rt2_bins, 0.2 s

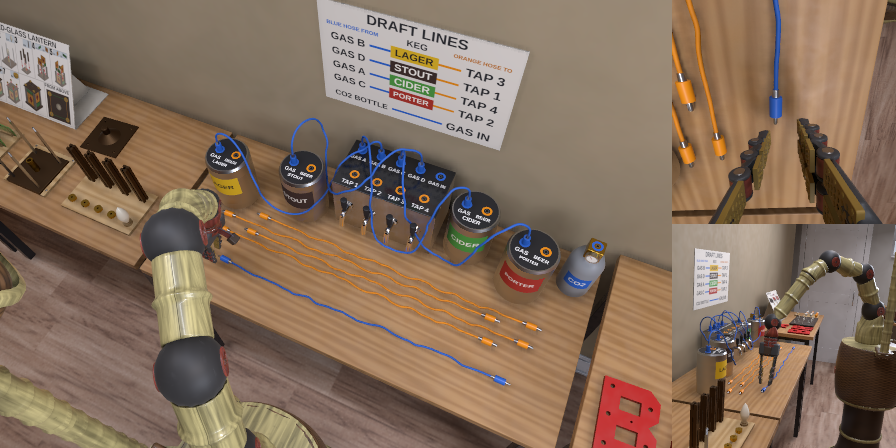R 533 425 850, 1 19 -98, -100 3 -1, 32. Base. Camera -8 -294 2242, 46 26 -85, 41 -91 -6

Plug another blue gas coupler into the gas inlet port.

0 132 119 119 128 128 121 194 128 128 128
